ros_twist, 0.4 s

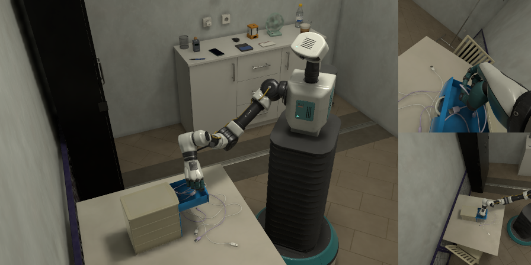R 598 -330 226, 12 9 -99, 78 60 14, 0, tips 19 38 107, 21 50 108, 6 45 64, -10 42 57, -22 41 52. Camera 1717 260 1415, -73 -37 -57, -42 90 -5

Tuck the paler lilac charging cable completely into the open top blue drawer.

twist: {linear: {x: -0.006, y: 0.012, z: -0.007}, angular: {x: 0.00, y: 0.02, z: 0.09}}
gripper: {position: 0.000}
thumb: {thumb_x: 0.000, thumb_y: 0.000, thumb_z: 0.000}
index: {index_x: 0.000, index_y: 0.000, index_z: 0.000}
middle: {middle_x: 0.000, middle_y: 0.000, middle_z: 0.000}
ring: {ring_x: 0.000, ring_y: 0.000, ring_z: 0.000}
little: {little_x: 0.000, little_y: 0.000, little_z: 0.000}
